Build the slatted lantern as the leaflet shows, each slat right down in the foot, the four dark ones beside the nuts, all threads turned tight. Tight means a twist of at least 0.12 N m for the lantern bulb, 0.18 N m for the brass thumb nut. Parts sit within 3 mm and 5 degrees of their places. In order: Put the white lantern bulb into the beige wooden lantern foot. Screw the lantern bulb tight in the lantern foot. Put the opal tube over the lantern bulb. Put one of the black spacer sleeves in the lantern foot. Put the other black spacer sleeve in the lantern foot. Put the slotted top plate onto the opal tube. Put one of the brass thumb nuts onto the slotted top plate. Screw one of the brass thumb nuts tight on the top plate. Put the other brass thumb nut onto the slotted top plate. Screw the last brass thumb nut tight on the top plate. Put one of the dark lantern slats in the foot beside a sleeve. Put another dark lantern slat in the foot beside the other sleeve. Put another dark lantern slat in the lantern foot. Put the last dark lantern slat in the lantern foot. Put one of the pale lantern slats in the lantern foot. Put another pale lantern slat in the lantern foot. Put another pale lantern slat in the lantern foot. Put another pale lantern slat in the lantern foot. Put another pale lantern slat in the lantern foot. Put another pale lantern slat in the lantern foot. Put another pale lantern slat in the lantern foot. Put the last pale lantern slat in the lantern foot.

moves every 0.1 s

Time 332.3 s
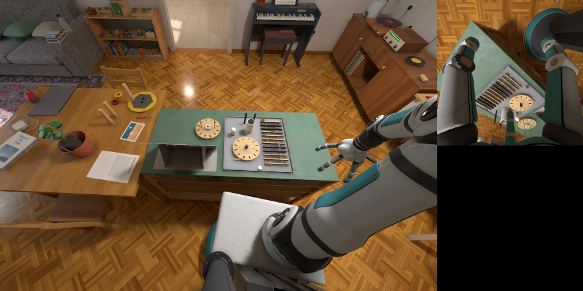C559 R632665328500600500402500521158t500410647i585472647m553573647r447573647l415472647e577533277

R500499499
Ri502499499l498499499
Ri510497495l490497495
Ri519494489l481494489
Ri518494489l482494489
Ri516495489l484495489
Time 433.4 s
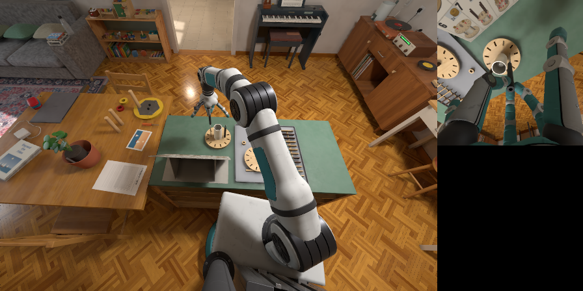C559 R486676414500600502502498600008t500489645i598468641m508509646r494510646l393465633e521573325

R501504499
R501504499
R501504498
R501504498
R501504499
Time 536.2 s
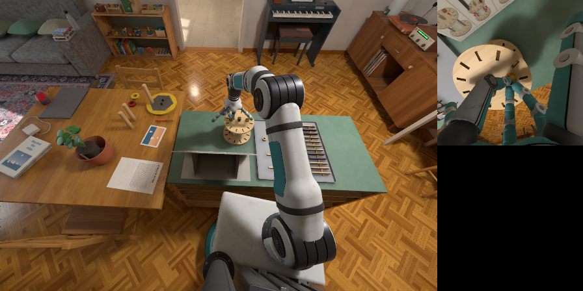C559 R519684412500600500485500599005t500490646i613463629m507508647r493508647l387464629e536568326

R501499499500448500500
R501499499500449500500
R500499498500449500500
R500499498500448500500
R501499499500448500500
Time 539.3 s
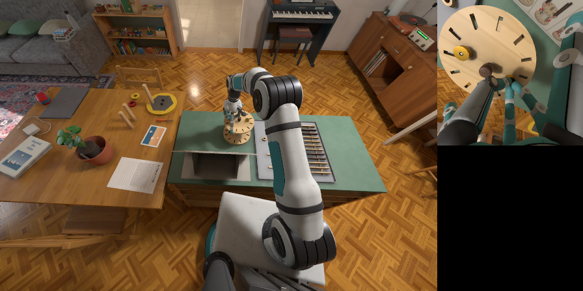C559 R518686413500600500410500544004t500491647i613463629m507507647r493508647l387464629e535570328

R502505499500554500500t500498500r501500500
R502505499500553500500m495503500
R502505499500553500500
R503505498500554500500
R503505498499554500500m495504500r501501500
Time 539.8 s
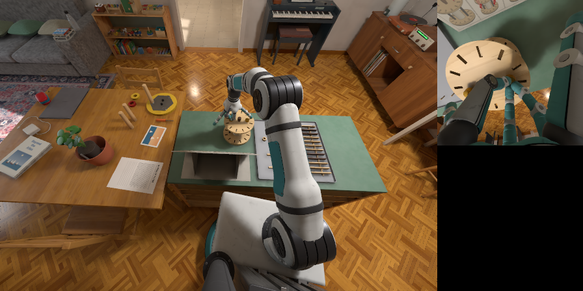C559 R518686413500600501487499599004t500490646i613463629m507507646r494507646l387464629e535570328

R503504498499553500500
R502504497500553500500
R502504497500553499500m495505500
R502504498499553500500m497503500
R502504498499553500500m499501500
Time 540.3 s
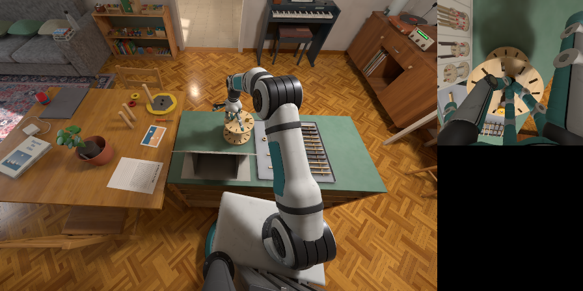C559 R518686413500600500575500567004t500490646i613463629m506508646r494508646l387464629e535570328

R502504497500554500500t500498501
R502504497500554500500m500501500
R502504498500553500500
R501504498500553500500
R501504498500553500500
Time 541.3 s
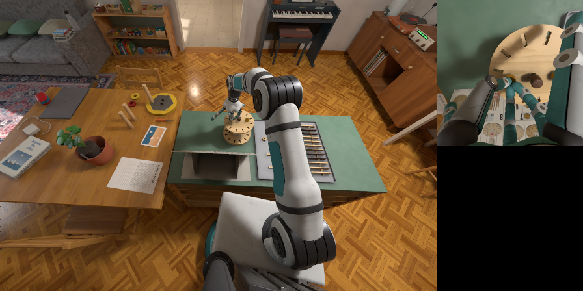C559 R518686413499600500552500415005t500491647i613463629m507508646r494508647l387464629e535570328

R501492498501455500500
R500493499500449500500t500499500
R501497499500448500500t500501499
R501500499500448500500
R501500498500448500500
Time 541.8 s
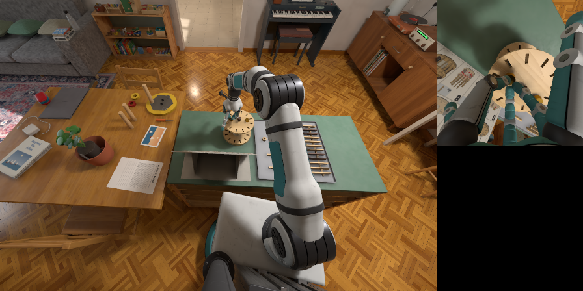C559 R519684413500600500599500490006t500489647i613463629m507508646r493509647l387464629e535569327

R501499498500448500500
R501499499500448500500
R501499499500448500500
R501499499500448500500
R501499499500448500500
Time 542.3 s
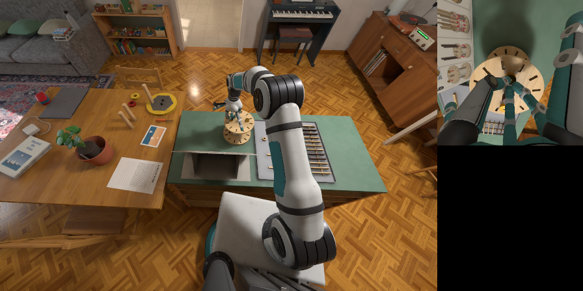C559 R519685412500600500564500577006t500489647i613463629m507508646r493509647l387464629e535569326

R501499498500448500500
R501499498500448500500
R500499499500448500500
R500499499500448500500
R501499499500448500500
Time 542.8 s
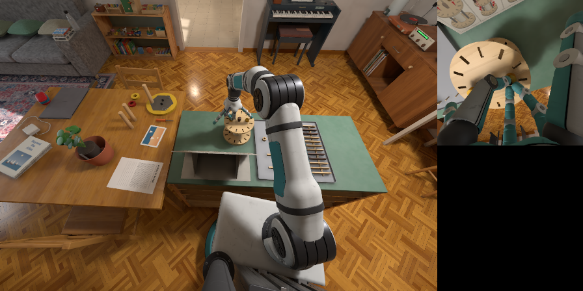C559 R518685412500600500472500596006t500489647i613463629m507508646r493509647l387464629e535569326

R501499499500449500500
R501499499500449500500
R501500498500448500500
R501499498500448500500
R501499499500448500500
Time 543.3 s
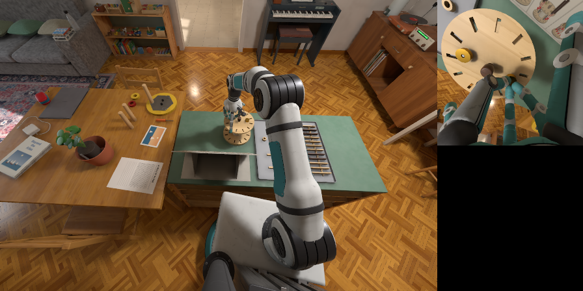C559 R519685412500600500405500531006t500489647i613463629m507508646r493509647l387464629e536569326

R500499499500448500500
R500499499500448500500
R501499499500448500500
R501499498500448500500
R501499498500448500500
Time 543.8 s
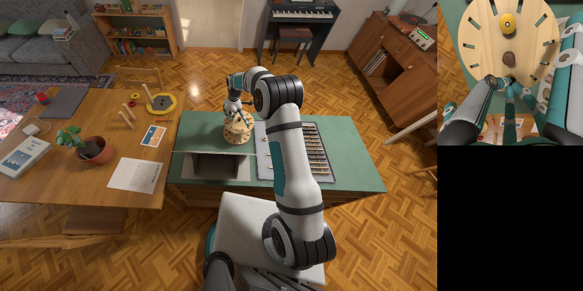C559 R519685412500600500421500438006t500489647i613463629m507508646r493509647l387464629e535569327

R501500499501448500500
R501505499500448500500
R501508498500453500500
R500506498500488500500
R501505498500528500500
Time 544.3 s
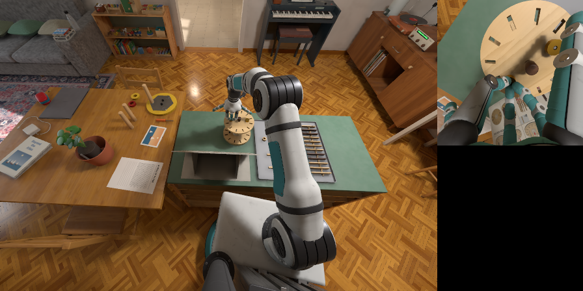C559 R518686413500600500484500401005t500490647i613463629m507508646r494508647l387464629e535570328

R501505498500548500500
R501505498500553500500m498500500
R501505498500553500500
R501505498500553500500
R501505498500554500500m497500500
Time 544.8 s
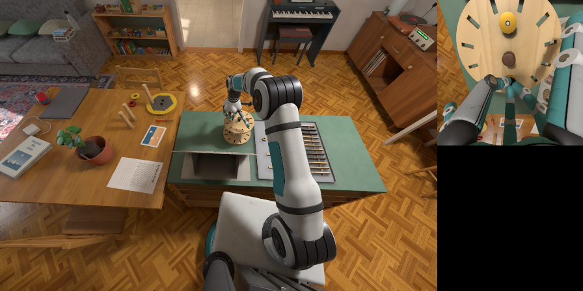C559 R518686413500600500411500454005t500490646i613463629m508508646r494508646l387464629e535570328

R502505498500554500500
R502505499500553500500
R502505499500553500500m496500500
R502505499500553500500
R502505499500553500500
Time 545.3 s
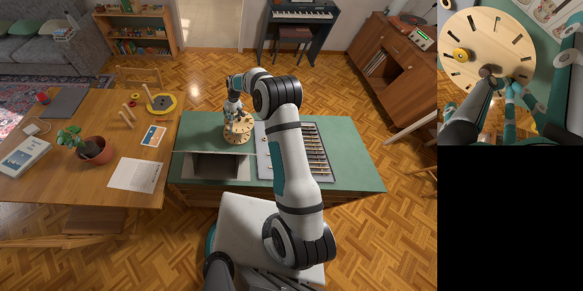C559 R518686413500600500412500548005t500490647i613463629m507508647r494508647l387464629e535570328

R502505499500554500500
R502505498500554500500m495501500
R502506498500553500500t500501500
R502506498500553500500
R503506498499553500500
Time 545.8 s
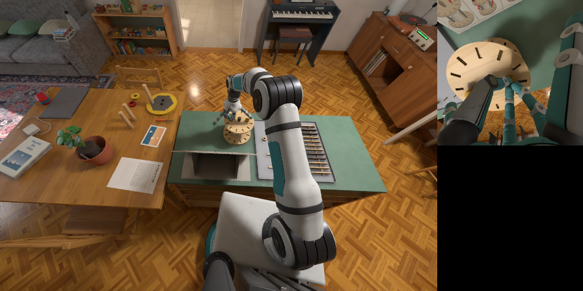C559 R518686413500600501490499600004t500490647i613463629m507507647r493508647l387464629e535570328

R503506498499553500500
R503506498499554500500m495502500
R502506497500554500500m495503500r501501500
R502506497500553500500m495503499
R502506497499553500500m495503499r502501500
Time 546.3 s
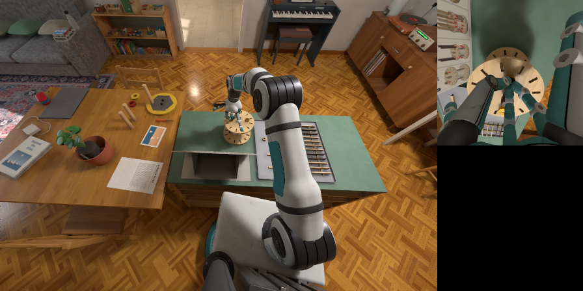C559 R518686413500600501577500564004t500490647i613463629m506507647r493507647l387464629e535570328

R502506497499554500500m495503499
R502505497499554500500m499501500r502501500
R502505497500553500500m500501500
R502505498500553500500r502501500
R501505498500553500500r501501500
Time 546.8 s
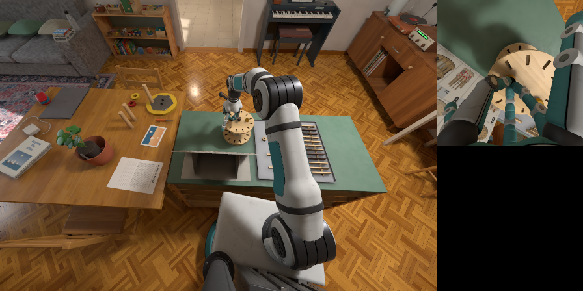C559 R518686413500600500596501472004t500491647i613463629m506508646r494508646l387464629e535570328

R501505498499553500500t500499500m499500500
R501505498499553500500
R501505498500550500500m500500501r500500501
R501505498500532499500
R501505498500512500500m500501501
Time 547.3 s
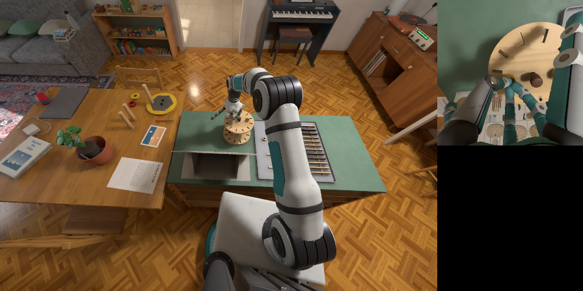C559 R518687413500600500543500409003t500490646i613463629m507507646r494507646l387464629e535570328

R501505499500503500500
Rt500499501
Rm499503501r499502501
R501504499500497500500
R501500499500479500500t500498501m500502501
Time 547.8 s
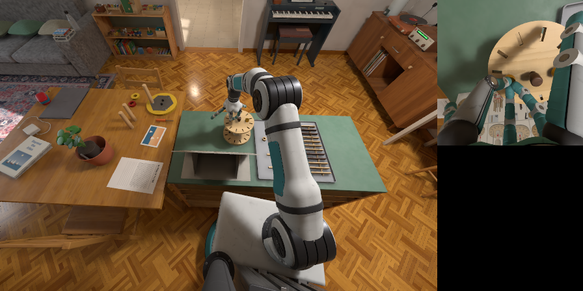C559 R518687413500600500543500410003t500491646i613463629m506507646r494508646l387464629e535570328

R501495499500460500500m501501500r499501500
R501493499501450501500
R501494498501448501500t500500499
R501497498500448500500t500501500m499500500r501500500
R500499498500448500500t500501500
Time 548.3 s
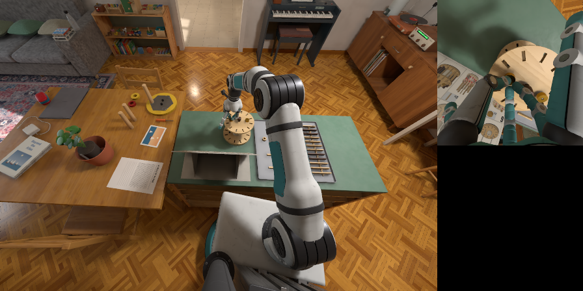C559 R519685413500600500597500475006t500489647i613463629m508508647r492508647l387464629e535569327

R500500499500448500500m498500500r502500500
R501499499500448500500
R501499499500448500500
R501499499500448500500
R501499499500449500500
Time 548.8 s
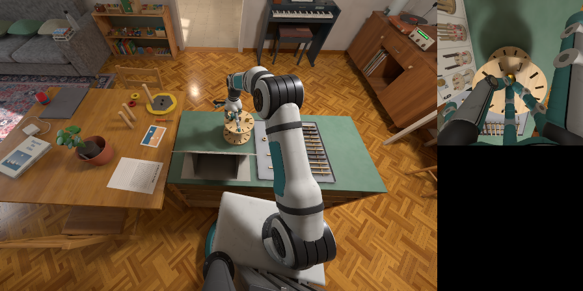C559 R519685413500600500575500566006t500490647i613463629m507509647r493509647l387464629e535569327

R501499498500449500500
R501499498500448500500
R501499499500448500500
R501500499500448500500
R501500499500448500500
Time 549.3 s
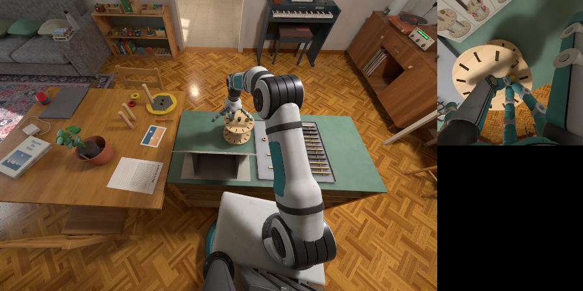C559 R519685412500600500487500599006t500490647i613463629m507509647r493509647l387464629e535569327

R500499499500448500500
R500499499500448500500
R501499498500448500500
R501499498500448500500
R501499499500448500500
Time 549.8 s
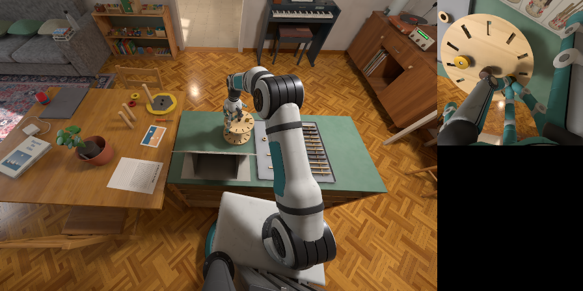C559 R519685412500600500411500545006t500490647i613463629m507509647r493509647l387464629e535569327

R501499499500448500500
R501499499500448500500
R501499499500449500500
R500499498500449500500
R500499498500448500500
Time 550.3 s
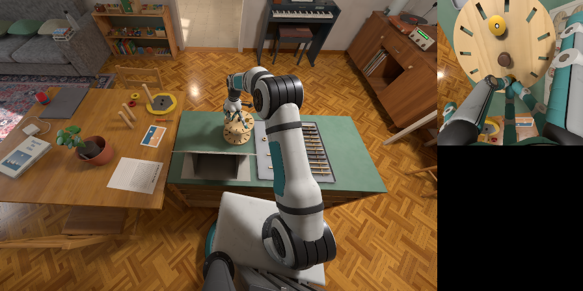C559 R519685412500600500413500452006t500490647i613463629m507509647r493509647l387464629e535569327

R501499499500448500500
R501501499500448500500
R501505498500448501500
R501507498500458501500
R501506498501496500500
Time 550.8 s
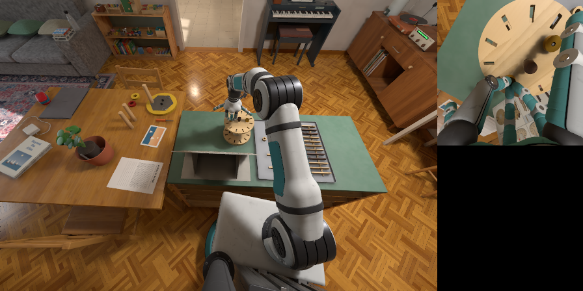C559 R518686413500600500486500401005t500490647i613463629m506508647r493508647l387464629e535570328

R501506498500533500500
R501506499500550500500
R501506499500553500500
R501506498500553500500t500499500
R502506498500553500500m498500500r501500500
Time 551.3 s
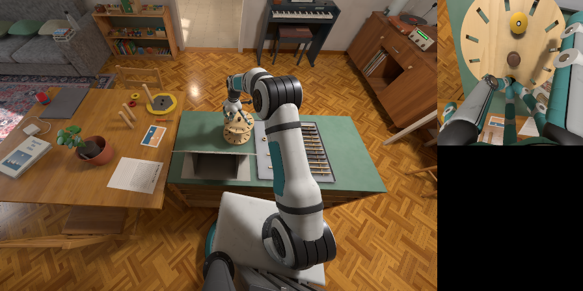C559 R518687413500600500420500441005t500491647i613463629m507508647r494508647l387464629e535570328

R502506499500554500500
R502506499500554500500m497500500
R502506499500553500500r501500500
R502506499499553500500
R502506498499553500500m496501500
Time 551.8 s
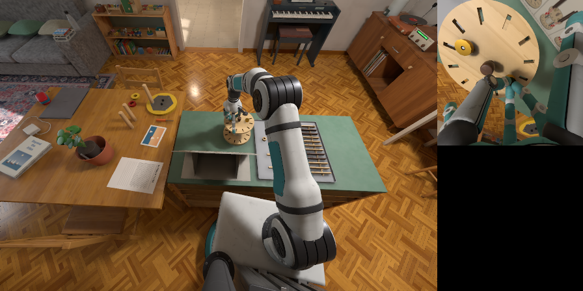C559 R518687413500600500406500534004t500490646i613463629m507507647r494508646l387464629e535570328

R502506498500554500500
R502506498500554499500
R502506498500553499500m495501500
R503506498500553500500m495502500
R503506498500553500500r500501500
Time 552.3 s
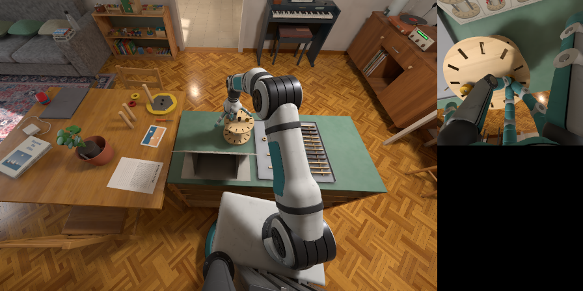C559 R518687413500600501475499597004t500490646i613463629m507507647r494508646l387464629e535570328

R503506498499553500500
R502506498499553500500
R502506497499554500500m495503500
R502506497500554500500m495503500
R502506497500553500500
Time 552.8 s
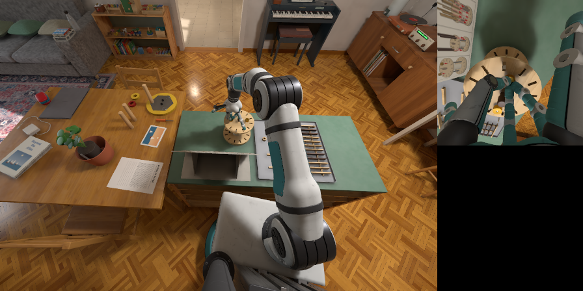C559 R518687413500600500567500575004t500490646i613463629m506507646r493508646l387464629e535570328

R502506497499553500500r502501500
R502506497499553500500t500500501m495503500
R502506497499553500500r503501500
R501506497500554500500m495504500
R502506497500554500500
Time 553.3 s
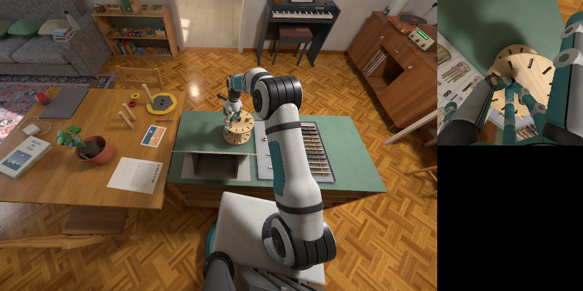C559 R518687413500600500599500487004t500491647i613463629m505508647r492508647l387464629e535570328

R502506497499553500500m498502500r504500500
R501506498499553500500m500501500
R501506498500553500500m501500500r504500500
R501505498500541500500t500498500
R501500499500502500500m499500500
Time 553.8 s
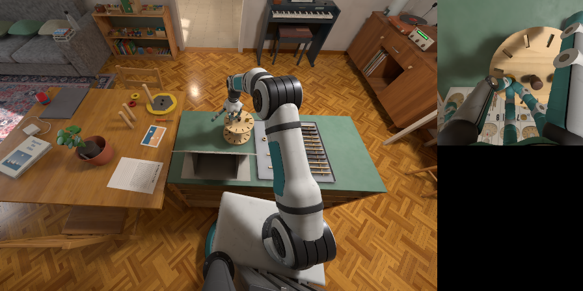C559 R518687413500600500551500414004t500491647i613463629m507508647r495508647l387464629e535570328

R502495499500466500500r501500500
R501494499500451500500r500501500
R501495498500448500500t500501500
R501498498501448500500r500500499
R501499499501448500500
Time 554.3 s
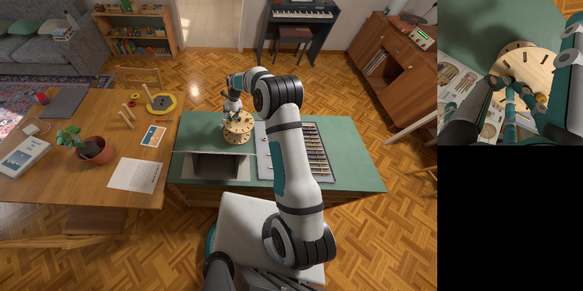C559 R519685412500600500598500478006t500490647i613463629m507508647r493509647l387464629e535569327

R501499499500448500500
R501499499500448500500
R501499499500448500500
R501499498500448500500
R500500498500448500500
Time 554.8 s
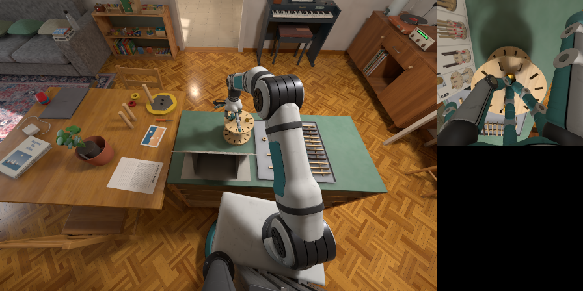C559 R519685412500600500572500569005t500490647i613463629m507508647r493509647l387464629e535569327

R500499499500448500500
R501499499500448500500
R501499499500448500500
R501499499500448500500
R501499499500448500500
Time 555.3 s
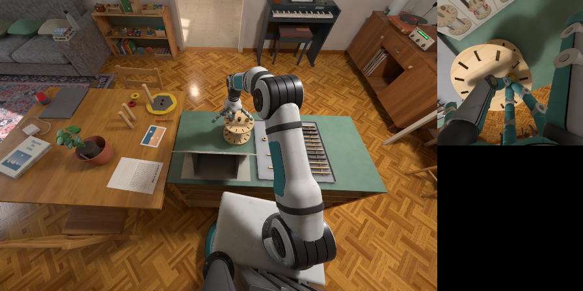C559 R518685413500600500483500599005t500490647i613463629m507508647r493509647l387464629e535569327

R501499499500449500500
R501499498500449500500
R501499498500448500500
R500499499500448500500
R500500499500448500500
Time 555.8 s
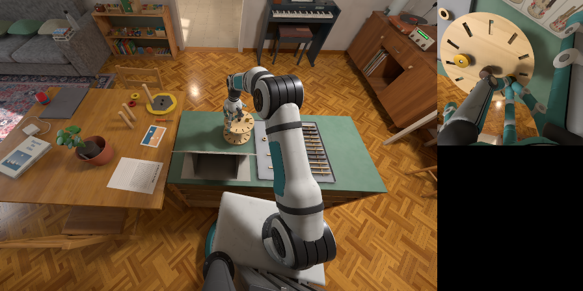C559 R519686413500600500409500542005t500490647i613463629m507508647r493509647l387464629e535569327

R501500499500448500500
R501499499500448500500
R501498499500448500500
R501498498501448500500
R501499498501448500500
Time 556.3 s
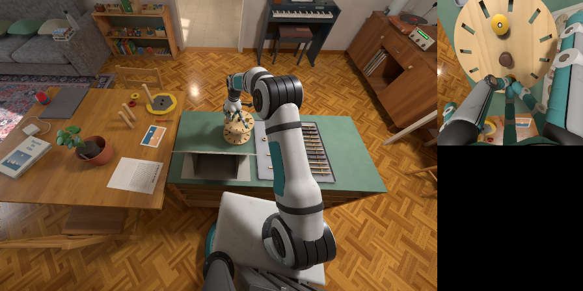C559 R519686412500600500415500448005t500490647i613463629m507508647r493509647l387464629e535569327

R500499499500448500500
R500503499500448500500
R501507498500449500500
R501507498500465500500
R502506498500504500500r502500500
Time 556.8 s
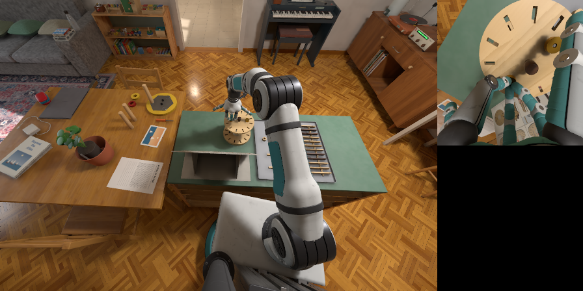C559 R518687413500600500486501401005t500490646i613463629m506508646r492508646l387464629e535570328

R502506498500534500500
R502506498499529500500r502500500
R501506498499512500500r502500500
Rt500499500m499501500r503500500
hold
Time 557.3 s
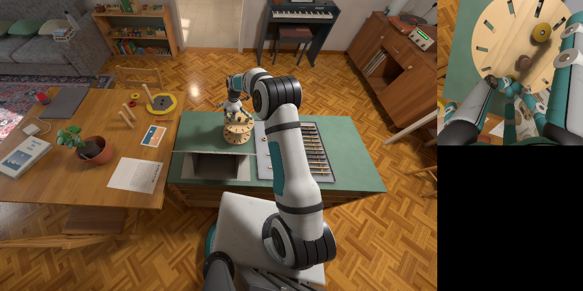C559 R518687413500600500455500411004t500490646i613463629m507507646r493508646l387464629e535570328

R502506498500505500500
R502506498500523500500m498502501
R502506498500542500500t500499501r502501501
R502506498500551500500m497502501
R502506498500553500500
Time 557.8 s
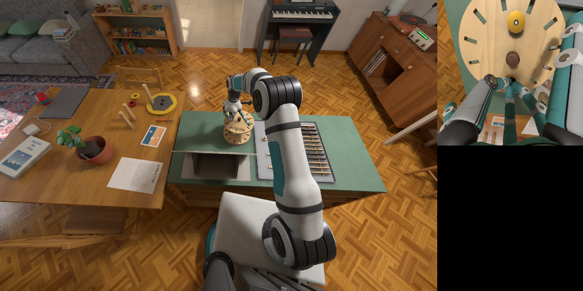C559 R518687413499600500417500444004t500490646i613463629m507507647r494507647l387464629e535570328

R502507498500553500500m496503501
R502507498499553499500
R502507498499553499500r502502500
R502507498500554500500m496504500
R502507498500554500500m495504500
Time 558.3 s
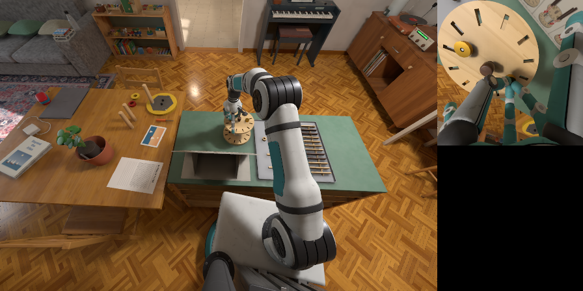C559 R518687413500600501407499537004t500490647i613463629m507507647r494507647l387464629e535570328

R502507498499553500500m495505500r501501500
R502507498499553500500r500501500
R502507498500553500500m494505500
R501507498500553500500m498502500
R501507498499554500500m499501500
